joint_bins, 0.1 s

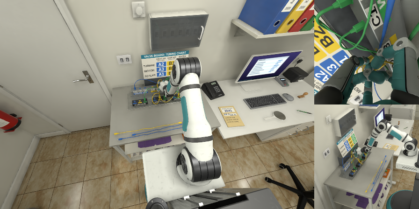R joints 4 54 102 -4 -39 -95, 797 -37 974, 90 -2 -44, -4 99 -11, 14, tips 0 -2 144, 26 -8 108, 16 21 108, -4 16 146, 20 7 93. Torso joints 795. Base. Camera 15 172 1732, 58 -12 -81, -20 -98 0

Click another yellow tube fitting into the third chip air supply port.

129 130 128 127 126 128 21 128 128 128 128 128 128 128 128 128 128 128 128 128 128 128 128 128 128 128
